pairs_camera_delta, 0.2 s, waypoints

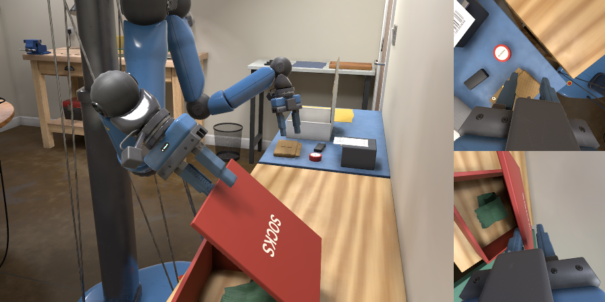R -9 56 682, 75 66 6, 62 -68 -40, 28. L 223 -69 1481, 16 98 13, -94 19 -27, 43. Base. Camera 544, 0 -94 -34

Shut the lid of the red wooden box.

R: position x=-27 y=+34 z=+19 rotation rx=-0.5 ry=+0.3 rz=-0.9 grip=+6 | L: position x=+0 y=+0 z=+0 | base forward=+0 left=+0 turn_left=+0.0
